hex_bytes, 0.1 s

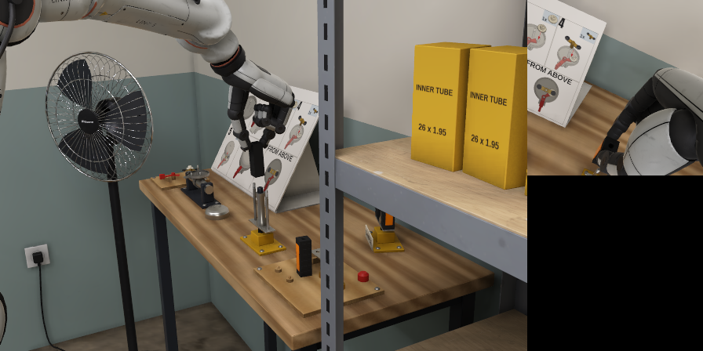R -27 290 1170, -12 96 24, 90 1 44, 7, tips 23 46 176, 22 85 178, 9 63 92, -14 60 82, -31 59 74. Camera 506, -1 30 95, 100 4 0

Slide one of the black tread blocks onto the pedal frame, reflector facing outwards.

7EF7E280E8417ED7D4FFF800800800800800800800800800800800800800800800
